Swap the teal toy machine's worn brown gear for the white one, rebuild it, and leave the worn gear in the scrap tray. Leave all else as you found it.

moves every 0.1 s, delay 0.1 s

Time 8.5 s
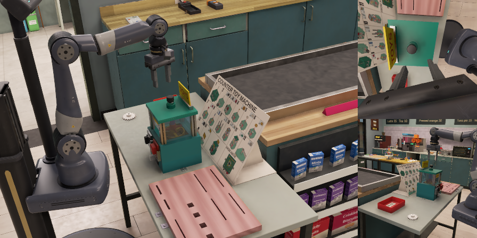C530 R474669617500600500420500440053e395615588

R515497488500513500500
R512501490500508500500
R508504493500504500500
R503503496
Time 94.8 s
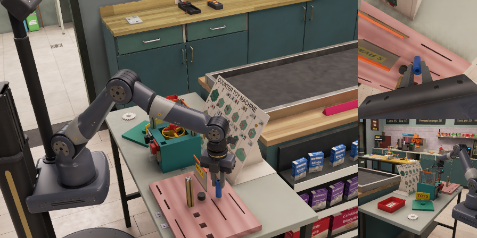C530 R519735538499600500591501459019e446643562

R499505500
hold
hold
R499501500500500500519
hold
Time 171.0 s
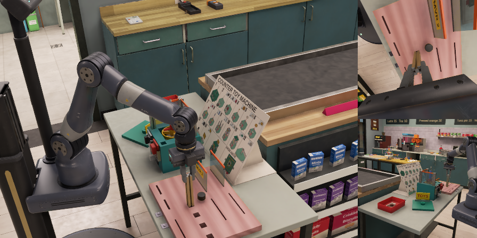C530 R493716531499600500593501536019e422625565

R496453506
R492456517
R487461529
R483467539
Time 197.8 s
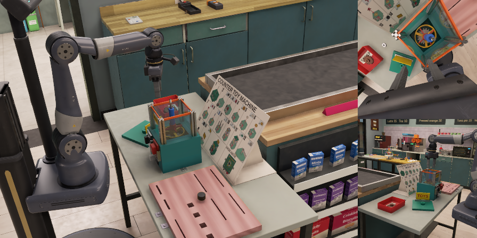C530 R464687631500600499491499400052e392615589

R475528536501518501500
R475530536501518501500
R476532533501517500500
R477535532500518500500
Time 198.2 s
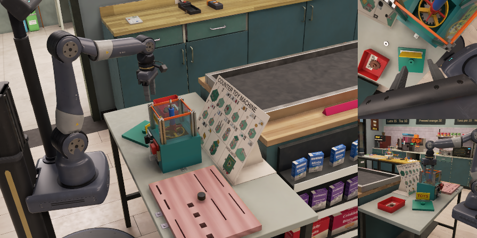C530 R454700647500600499464499407052e394615594

R480536529500518500500
R482540526501517500500
R484542522501515500500
R488540515501511500500
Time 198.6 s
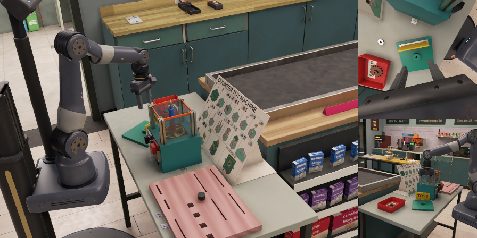C530 R446717659500600498442499418052e399618603

R493533509501506500500
R497523504
R499512501
hold
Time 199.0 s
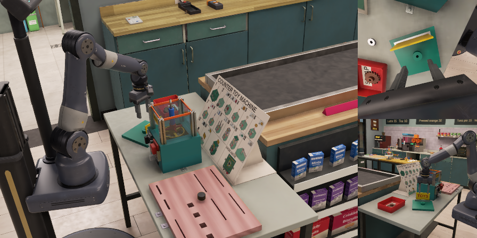C530 R445728662500600499438499422052e402620609

hold
R500499499500501500500
hold
hold
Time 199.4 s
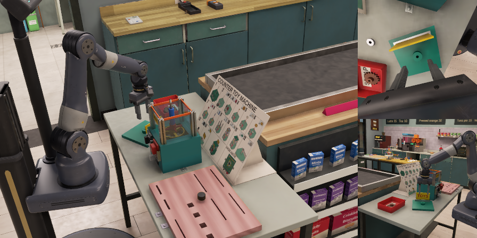C530 R445728662500600499437499422052e402620609

R500505499
R500512499
R499523499
R499531499
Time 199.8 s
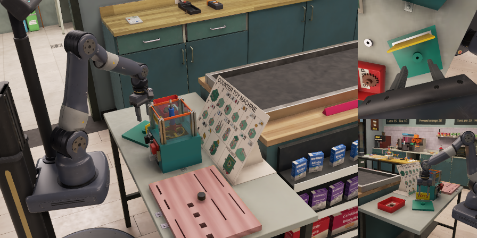C530 R445734662500600499437499422052e405621612

R499534500
R499531500
R499524499
R500514499
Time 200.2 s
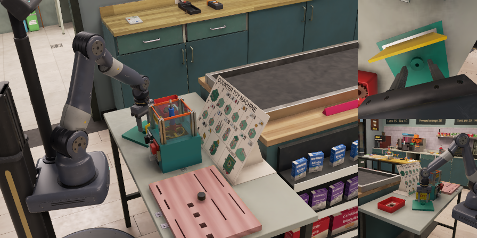C530 R444747662500600499437499422052e410626618

R500506499
hold
hold
R500499499500500500460
R500499499500500500460
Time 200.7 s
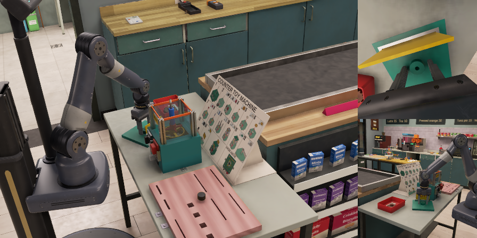C530 R444749662500600499437499422052e410626619

R500500499500500500460
R500500499500500500460
R500500499500500500490
R500500499500500500490
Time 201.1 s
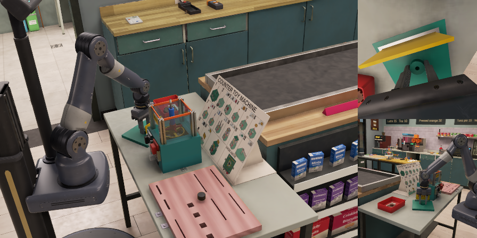C530 R444749662500600499437499422035e411626619

R500500499500500500490
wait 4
R500494499
R500486499
R500473499
R500462499
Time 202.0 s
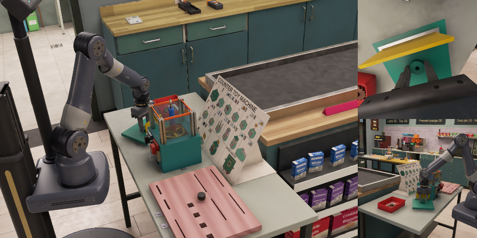C530 R444743662500600499437499422035e408624616

R500455499
R500453499500499500500
R501450498500495500500
R502448496500490500500
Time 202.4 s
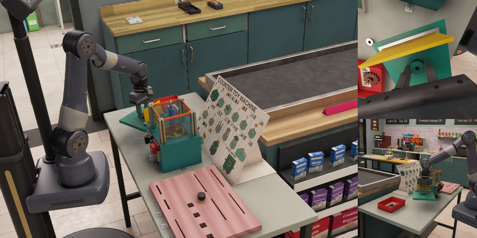C530 R445723662500600499440499420035e401619607

R504448494500486500500
R505449492500484500500
R508451489500484500500
R510452487500483500500
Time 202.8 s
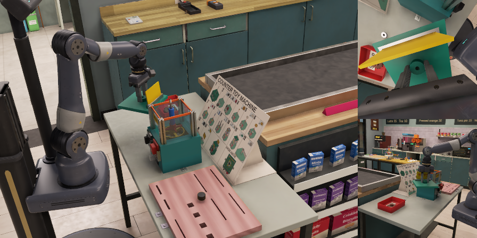C530 R447701659500600499460499409035e395616598

R512454483500483500500
R515454479500483500500
R518459476500484500500
R521461472500483499500
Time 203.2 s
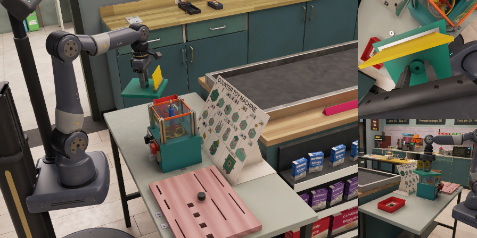C530 R453682650500600499484499401035e392615593

R523468469499483499500
R526472465499483500500
R528479463500483500500
R530486461500483499500
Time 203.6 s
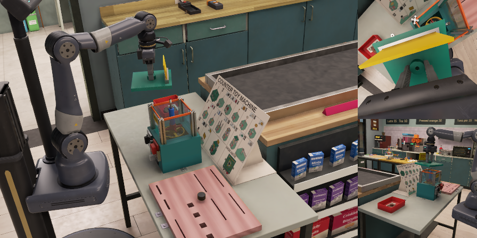C530 R463670635500600499510499401035e393615590

R531494460500483499500
R531502460499484500500
R527510464499488500500
R522516470500492499500
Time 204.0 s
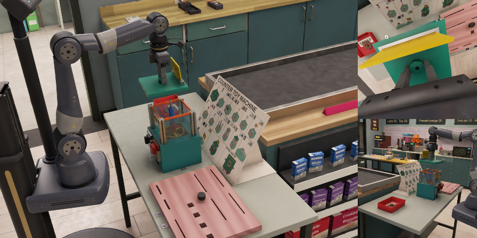C530 R476670618499600499532499405035e397615589

R513516481500496499500
R506513491
R501507498
R500502499500500500500
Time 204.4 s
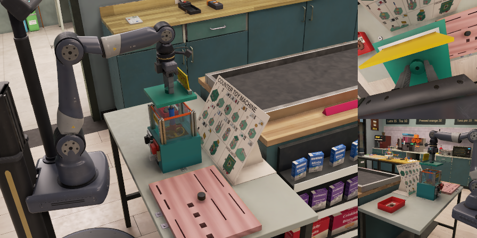C530 R479676613500600499536499407035e399616588

hold
hold
R499509500
R499519500
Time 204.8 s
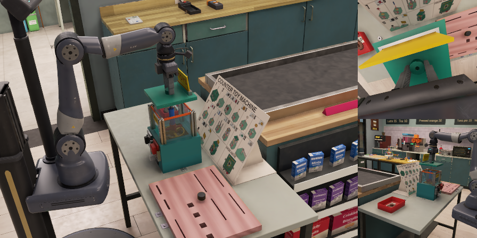C530 R479678613500600499536499407035e399616588

R499517500
R500511500
R500510499
R499512499
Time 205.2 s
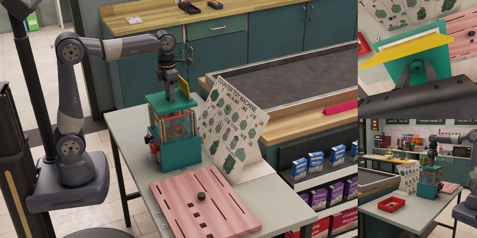C530 R479685613500600499536499407035e399616589

R499507499
hold
hold
R500502500
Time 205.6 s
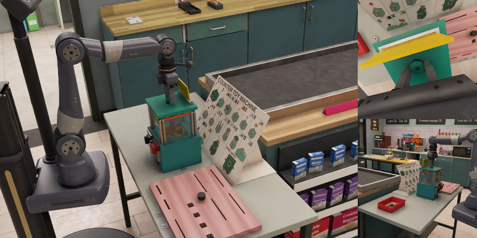C530 R479687613500600499536499407035e399616589

R500506500
R500508499500501500500
R499509499
R499508499
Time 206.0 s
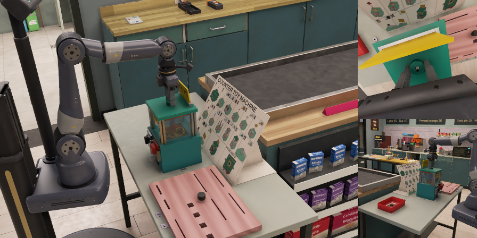C530 R479690613500600499535499406035e400616589

R500506500
hold
R499500499
hold
hold
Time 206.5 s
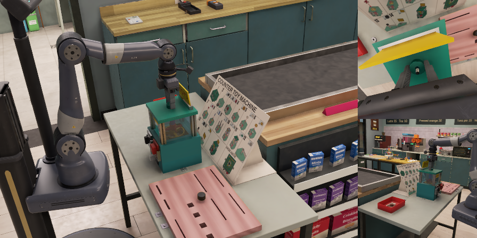C530 R479692613500600499535499406035e400616589

R500501499500500500517
hold
hold
hold
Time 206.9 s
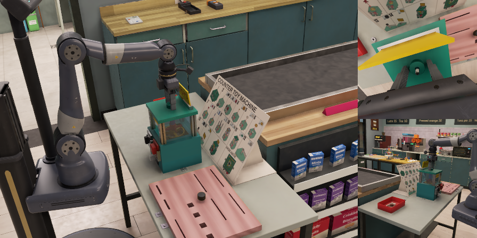C530 R479692613500600499535499406052e401616589

R499498500
R499493500
R499486499
R498476500
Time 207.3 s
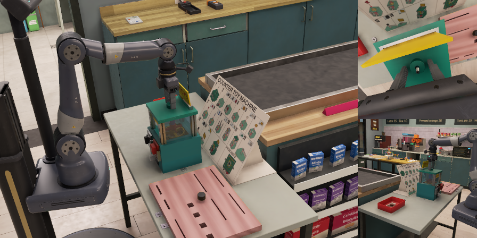C530 R479689613500600499535499406052e400616589

R496468503501499500488
R489470510500497500500
R482479518500496500500
R476493528500494500500
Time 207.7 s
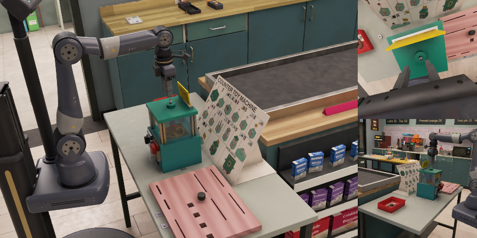C530 R475678618500600499538499408040e396615589

R474506536500493500500
R477517540500492500500
R482525541500492500500
R489530539500492500500
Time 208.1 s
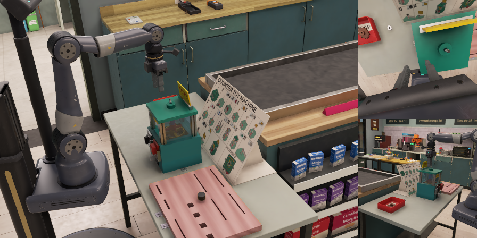C530 R466684635500600498549498413040e395615591

R495533538501492501500
R500536537501492501500
R504537535501493500500
R508539533501495500500
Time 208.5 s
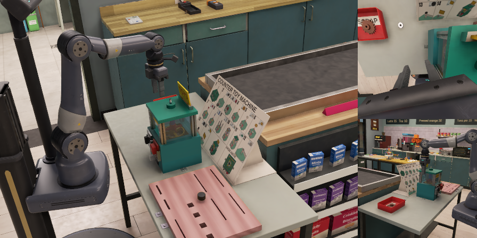C530 R466699651500600499559499419040e403618601

R511540531
R515540529500499500500
R516539527
R518540525
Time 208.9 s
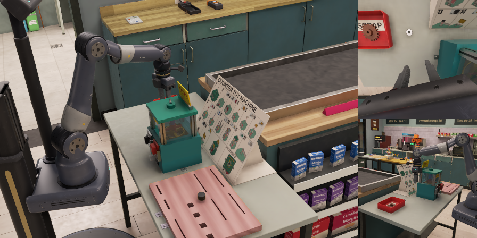C530 R473717665499600498561499421040e415626613

R519540522
R520543520
R519542517
R517542513
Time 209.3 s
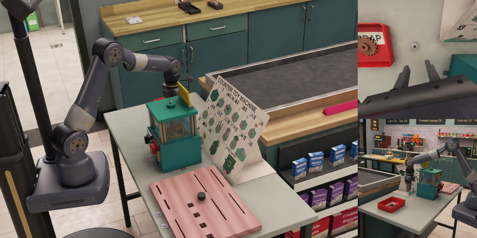C530 R481736674499600498561499421040e427637624

R513537508
R507527504
R503517501
R501507500
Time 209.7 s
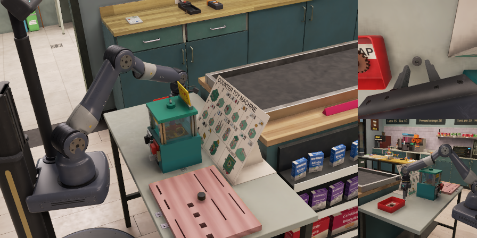C530 R485749676500600498561499421040e433645629

hold
R499499499
hold
hold
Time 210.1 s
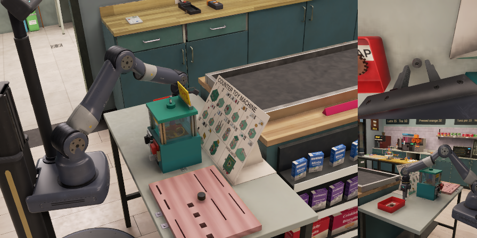C530 R486749676500600499561499421040e433645629

R500502499
R500506500
R500507500
R500506500501500499500
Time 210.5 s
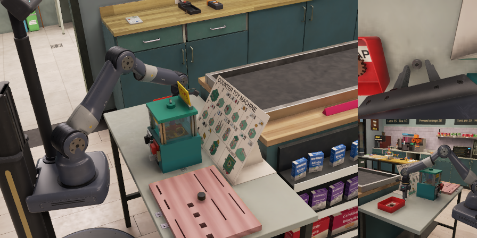C530 R486752676500600499561499421040e434646630

R500504500
hold
hold
R500499499500500500460
hold
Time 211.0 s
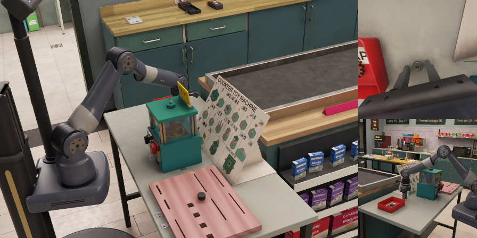C530 R486753677501600499561499421040e434646630

hold
R499499499
hold
hold
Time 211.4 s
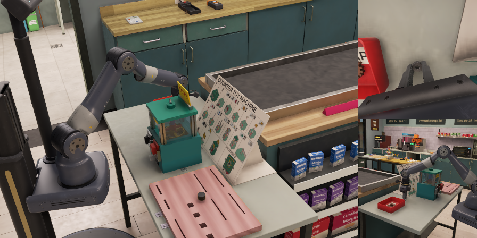C530 R486753676500600499561499421023e434647630

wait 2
R499492499
R499484499
R500471499
R500461499
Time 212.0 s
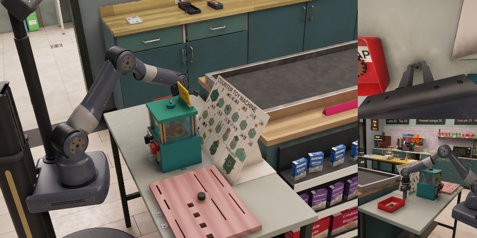C530 R486749676500600499561499421023e432644628

R497454497
R494451495
R487451490
R480454484
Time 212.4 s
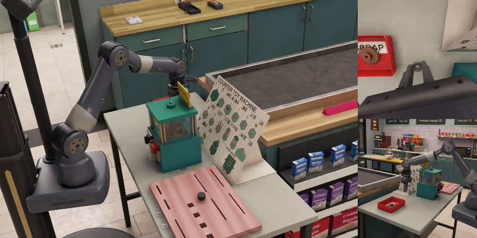C530 R484729675501600499561499421023e425635622

R476456477
R475460473
R477462470
R479463467
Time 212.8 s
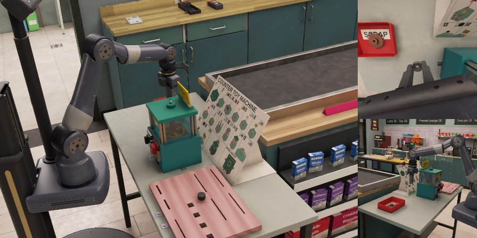C530 R474710666501600500561499421023e413624610

R482464463499499501500
R486465461499497501500
R491466458500495501500
R497468457500493500500
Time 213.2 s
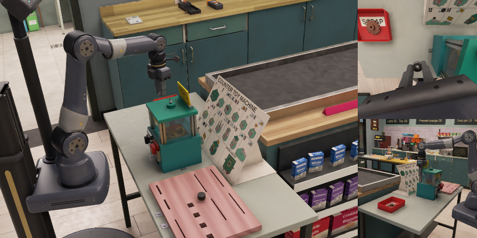C530 R466695650500600499563499422023e401617598

R503471456499492500500
R509473455499492500500
R517476454500491500500
R522481456500491500500
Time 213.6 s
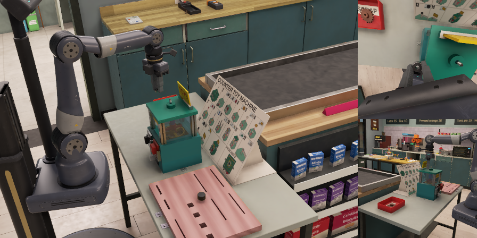C530 R467683631500600499572500430023e394615590

R526488460499493500500
R527495465499494500500
R520503477
R511507489
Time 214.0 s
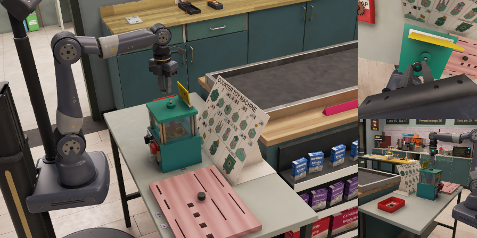C530 R477679615499600499579500438023e398616588

R504505496
hold
hold
hold
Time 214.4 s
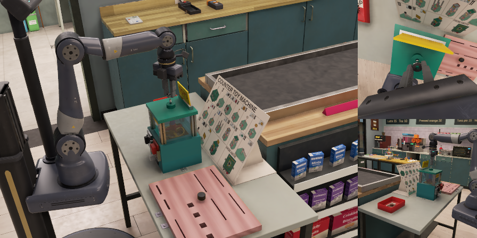C530 R479680613499600499579500438023e399616589

R500505500500499499500
R500510500
R500510500
R500509499
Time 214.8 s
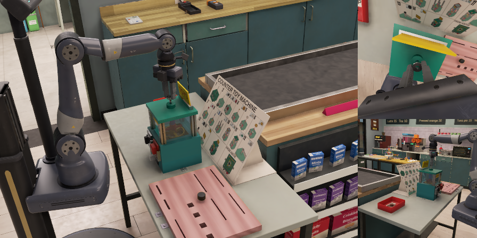C530 R479684613500600499579499439023e399616589

R499512499
R499513499
R500509500
R500503500
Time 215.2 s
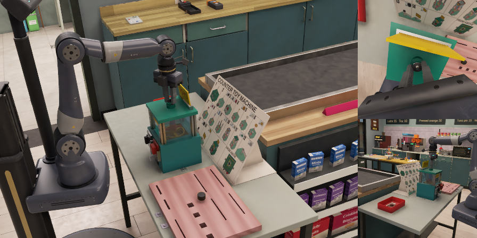C530 R479688613500600499579499439023e400616589

hold
hold
R500501499500500500517
hold
hold
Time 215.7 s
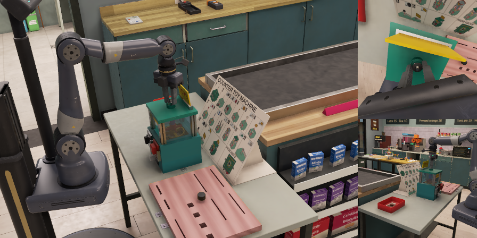C530 R479689613500600499579499439036e400616589

hold
R499496500
R499490500
R500482498
